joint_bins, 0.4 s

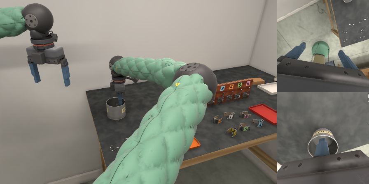R joints 102 21 -111 73 -75 77 -64, 943 -58 79, 0 0 -100, -92 -38 0, 0. L joints 112 39 -89 115 112 -96 77, 637 81 328, 0 0 -100, 0 -100 0, 110. Torso joints 604. Camera 83 -378 631, 85 22 -47, 25 -97 -1

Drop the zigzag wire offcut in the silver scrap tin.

128 128 128 127 128 128 128 51 128 128 128 128 128 128 128 255 128
